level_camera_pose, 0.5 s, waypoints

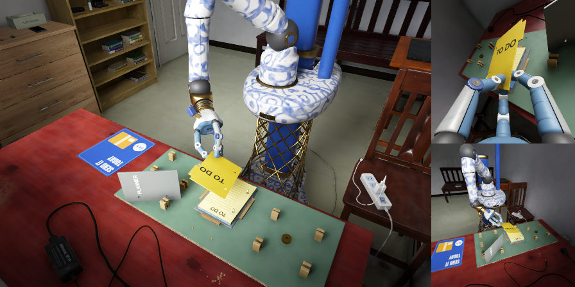R -10 521 620, 21 42 -88, -49 83 28, 7, tips 0 -4 145, 13 9 148, -13 9 148. Base. Camera 1377, -1 61 79, 100 2 0
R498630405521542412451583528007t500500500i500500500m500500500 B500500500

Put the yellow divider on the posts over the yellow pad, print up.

R507636398517537409482592534000t500510494i494489495m506489495
